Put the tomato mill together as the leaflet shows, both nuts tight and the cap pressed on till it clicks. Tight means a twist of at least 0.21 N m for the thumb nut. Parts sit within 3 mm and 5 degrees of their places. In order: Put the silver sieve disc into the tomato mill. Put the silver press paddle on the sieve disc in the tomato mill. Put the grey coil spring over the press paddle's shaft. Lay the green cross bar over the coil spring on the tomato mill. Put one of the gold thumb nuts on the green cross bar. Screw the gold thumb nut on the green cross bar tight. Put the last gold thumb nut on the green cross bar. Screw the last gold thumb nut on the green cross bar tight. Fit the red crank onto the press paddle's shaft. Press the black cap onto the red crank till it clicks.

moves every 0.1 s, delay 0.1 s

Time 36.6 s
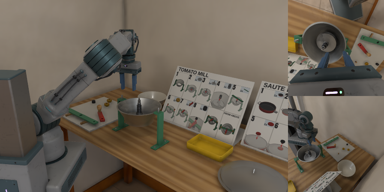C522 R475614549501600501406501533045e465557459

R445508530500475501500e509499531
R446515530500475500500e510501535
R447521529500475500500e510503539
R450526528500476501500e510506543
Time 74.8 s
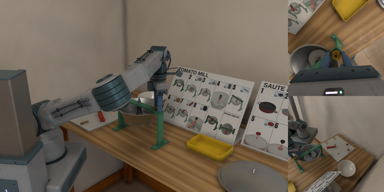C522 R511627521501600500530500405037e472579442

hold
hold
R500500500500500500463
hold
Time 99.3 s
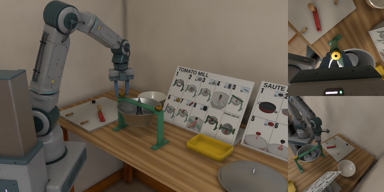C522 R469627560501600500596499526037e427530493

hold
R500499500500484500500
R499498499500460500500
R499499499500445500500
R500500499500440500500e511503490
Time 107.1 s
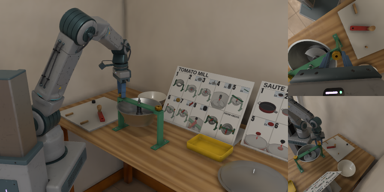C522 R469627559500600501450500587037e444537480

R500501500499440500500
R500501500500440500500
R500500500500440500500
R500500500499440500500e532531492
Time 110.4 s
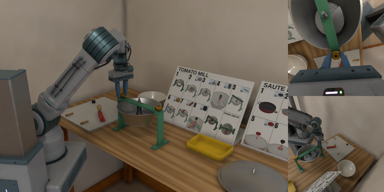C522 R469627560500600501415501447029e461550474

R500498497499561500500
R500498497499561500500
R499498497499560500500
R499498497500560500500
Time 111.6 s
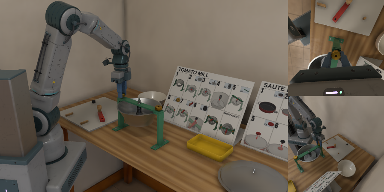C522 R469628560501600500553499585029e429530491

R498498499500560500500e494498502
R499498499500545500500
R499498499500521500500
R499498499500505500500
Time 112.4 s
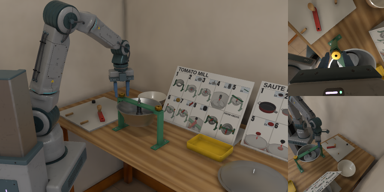C522 R469627559501600501597499526043e426530493

hold
R500500500
R500500500500485500500
R500500500500461500500
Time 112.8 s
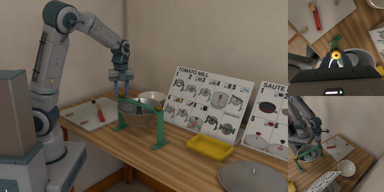C522 R469627559501600501596499529037e426530493

R500500500500445500500
R500500500500440500500
R500500500500439500500
R500500500499439500500
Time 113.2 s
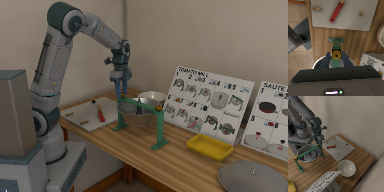C522 R469627559500600501546499589037e431531489

R500500500499440500500
R500500500500440500500
R500500500500439500500
R500501500500439500500
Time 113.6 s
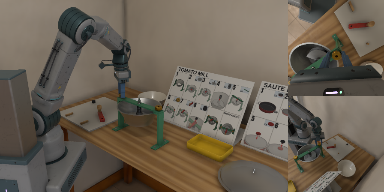C522 R469627559500600501460500592037e441536482

R500501501500440500500
R500501500499440500500e536527486
R500500500499440500500
R500501500500440500500
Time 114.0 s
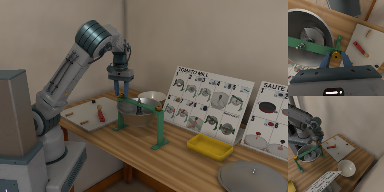C522 R469627559501600500403500526037e456545475

R500501500500440500500e531531492
R499500500499440500500
R500500501499439500500
R499501500500439500500e526533499
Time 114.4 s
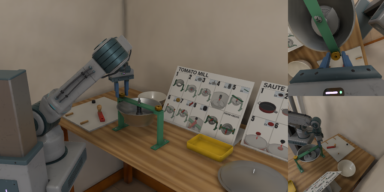C522 R469627559501600500419501441037e469558472

R500501500500440500500
R500501500500440500500e522532503
R499500501499440500500
R500500500499439500500e513523504
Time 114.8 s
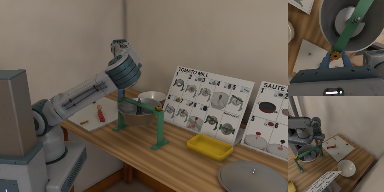C522 R469627559501600501495501400037e479572472

R500500500500439500500e507514502
R499500500500440500500e502504500
R500500500500455500500
R500500500500479500500
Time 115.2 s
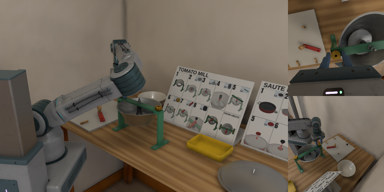C522 R469627559501600500573500432037e483578473

hold
R499500500500500500500
hold
R500500500
R500500500500500500463
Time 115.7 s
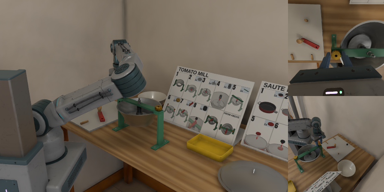C522 R469627559501600501579500439037e483579473

hold
hold
hold
R500500500500506500500
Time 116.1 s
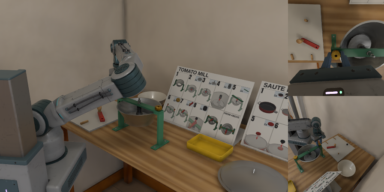C522 R469627559501600501579500439029e483579473

R500500500500527500500
R500500500500549500500
R500500500500559500500
R501500499500561500500
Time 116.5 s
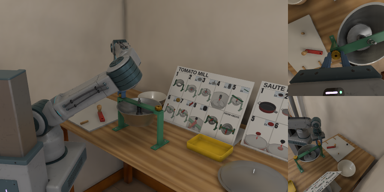C522 R469627559501600500542500409029e480573472

R501499499500561500500e477469498
R501499499500561499500
R501499498500561499500
R501499498500561499500
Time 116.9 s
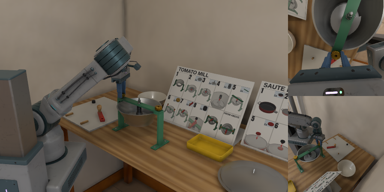C522 R469627560500600500456501410029e470560472

R501499497500561500500e471470506
R500499497500561500500
R500499497499561500500
R500498497499561500500
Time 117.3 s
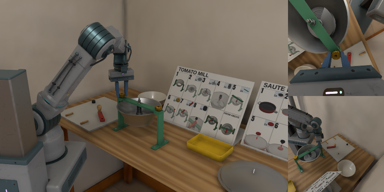C522 R469628560500600501402500478029e458547475

R499498496499560500500
R499498496499560500500
R499498496499561500500
R498498496499561501500
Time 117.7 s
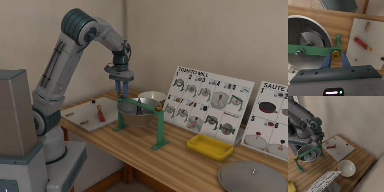C522 R469628560501600501422500562029e444537481

R498498497499561501500
R498498497500561501500
R498498497500561501500
R498498497500560501500
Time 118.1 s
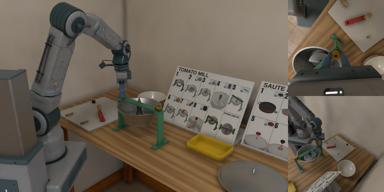C522 R469628560501600501500499600029e433532488

R498498498500560501500
R498498498500561500500
R498498499500561500500
R498498499500555500500e495499502
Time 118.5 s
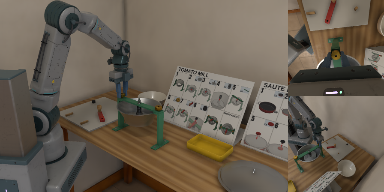C522 R469628560501600501578499563029e428530492

R499498499500533500500
R499498499500512500500
hold
hold
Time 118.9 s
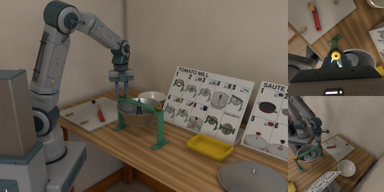C522 R469628559501600500597499526029e427530493

R499498499500499500515
R499498499500499500508
R499499500500494500500
R500500500500473500500
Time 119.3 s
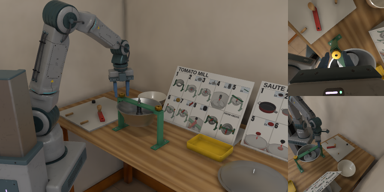C522 R469627559501600501596499527044e426529493

R500500500500451500500
R500500500500441500500
R500500500499440500500e516506490
R500500500499440500500
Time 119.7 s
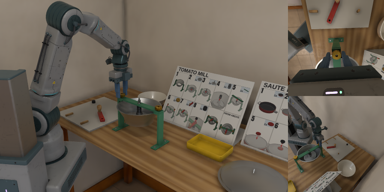C522 R469627559501600501556499583037e430531490

R500500500500440500500
R500501500500440501500
R500501500499440500500
R500500500499440500500
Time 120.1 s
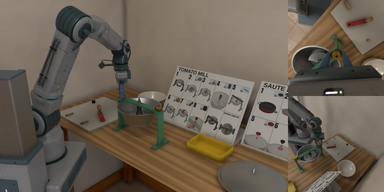C522 R469627559500600500461500592037e442536482

R500500500500441500500
R501500500500441500500
R500501500500440500500
R500501500499440500500
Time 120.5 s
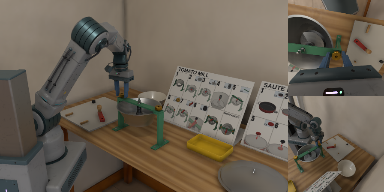C522 R469627559500600501404500528037e456545475

R500501500499440500500
R499500501500440500500
R499500500500440500500e530532494
R500501500500440500500
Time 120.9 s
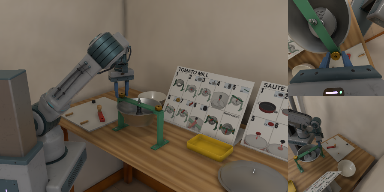C522 R469627559501600501412501453037e465554472

R500501501499440500500
R499500500499440500500e523532502
R499500500500446500500
R500501500500467500500
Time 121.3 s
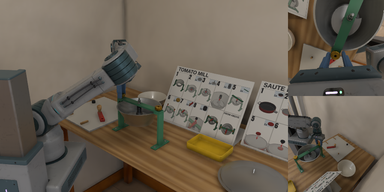C522 R469627559501600500480500402037e477568471

R500500500
hold
R500500500500500500500
hold
hold
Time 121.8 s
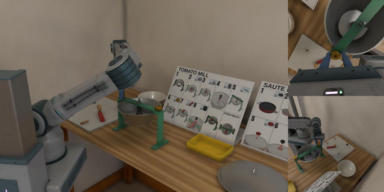C522 R469627559501600500499500400037e479572472

R500500500500501500463
hold
hold
hold
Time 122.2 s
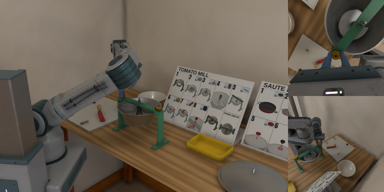C522 R469627560501600500499500400028e479572472

R500500499500505500500
R500500499500526500500
R500500499500547500500e485477498
R500500498500557500500
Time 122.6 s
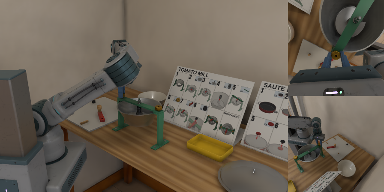C522 R469627560501600500475501403028e478570472

R500500498500559500500
R500500498500559500500e475470501
R500499497500559500500
R500499497500559500500
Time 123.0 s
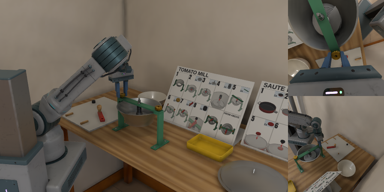C522 R469628560500600501411501455028e469558472

R500499497500560500500e469471508
R499499497499560500500
R499499497499559500500
R499499497499559500500
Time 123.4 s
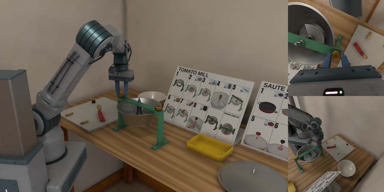C522 R469628560501600501408500539028e456545475

R499499497500559500500
R498499497500559501500
R498498497500559501500
R498498497500559501500
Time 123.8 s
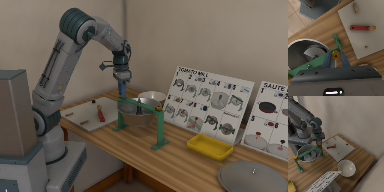C522 R469628560501600501469499595028e442536482

R498498498500558501500
R498498498500550500500
R498498498500541500500
R498498498500534500500
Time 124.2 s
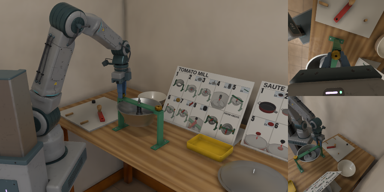C522 R469628560501600501544499590028e433532488

R498498498500529500500
R498498498500524500500
R499498499500521500500
R499498499500520500500
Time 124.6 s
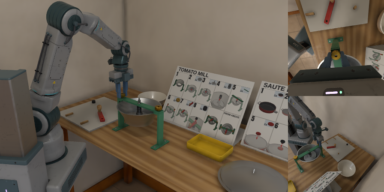C522 R469628560501600500577499564028e429531491

R499498499500519500500
R499498499500515500500
R500500500500495500500
R500500500500490500500
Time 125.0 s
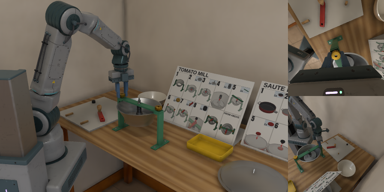C522 R469628560501600500587499550028e429530492

hold
hold
hold
R500500500500499500515
R500500500500499500514
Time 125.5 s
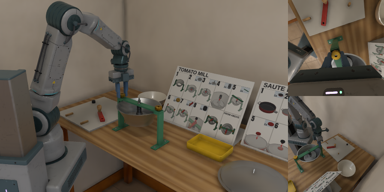C522 R469628560501600500583499556036e429531491

hold
hold
R499495500
R499485500
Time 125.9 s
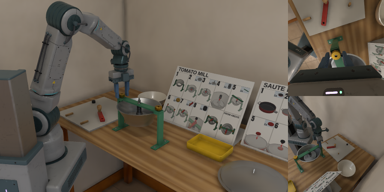C522 R469628560501600500582499557042e429531491

R494478503
R484478510500501500500
R474488517500504500500
R466506522500507500500
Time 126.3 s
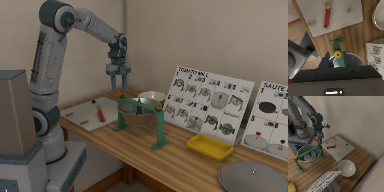C522 R465620562501600500583499556042e424529491

R464524523500508500500
R466537521500509501500e516506516
R470544519500509501500
R473548517500509500500
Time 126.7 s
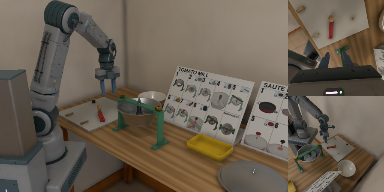C522 R450631571500600500589500545042e426530496

R478548514501509500500
R483545510501509500500
R490537506501507500500
R495526502500504500500
